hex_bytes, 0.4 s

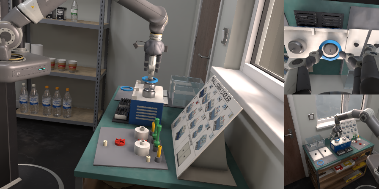R 79 310 1305, 0 100 2, 5 -2 100, 51, tips 0 -39 175, 30 108 170, 0 35 177, -30 108 170. Base. Camera 507, 3 31 95, 99 -11 0

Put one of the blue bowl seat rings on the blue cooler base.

7F780283681C7F8800C42800800800800800800800800800800800800800800800
